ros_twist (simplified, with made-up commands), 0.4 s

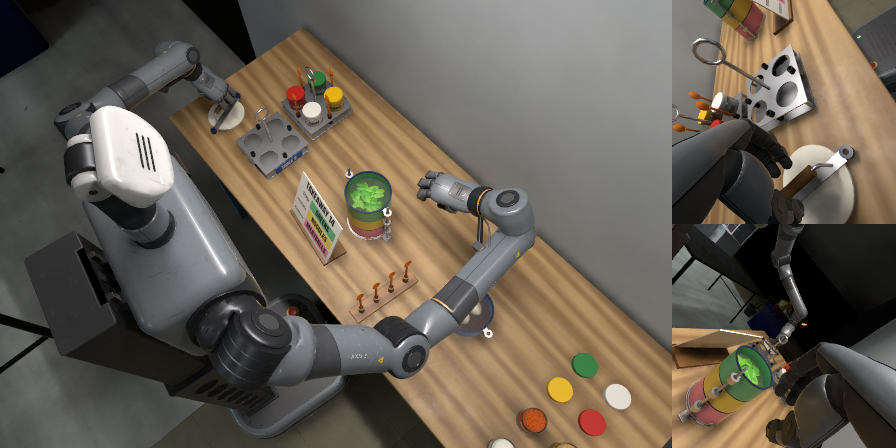R 565 -79 262, 4 39 -92, -43 84 33, 27, tips 16 25 124, 25 68 124, 6 68 124, -14 68 121. L 301 637 89, 7 34 -94, -52 82 25, 36, tips 17 -21 123, 26 -73 125, 6 -73 124, -15 -73 121. Camera 169 -434 1297, 16 38 -91, 84 -54 -8

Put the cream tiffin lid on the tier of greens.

right_twist: {linear: {x: 0.000, y: 0.000, z: 0.000}, angular: {x: 0.00, y: 0.00, z: 0.00}}
right_gripper: {position: 0.027}
right_thumb: {thumb_x: 0.000, thumb_y: 0.000, thumb_z: 0.000}
right_index: {index_x: 0.000, index_y: 0.000, index_z: 0.000}
right_middle: {middle_x: 0.000, middle_y: 0.000, middle_z: 0.000}
right_ring: {ring_x: 0.000, ring_y: 0.000, ring_z: 0.000}
left_twist: {linear: {x: 0.001, y: -0.001, z: -0.047}, angular: {x: 0.00, y: 0.00, z: 0.00}}
left_gripper: {position: 0.028}
left_thumb: {thumb_x: 0.000, thumb_y: -0.013, thumb_z: 0.000}
left_index: {index_x: 0.001, index_y: 0.013, index_z: 0.000}
left_middle: {middle_x: 0.000, middle_y: 0.010, middle_z: 0.000}
left_ring: {ring_x: -0.001, ring_y: 0.013, ring_z: 0.000}
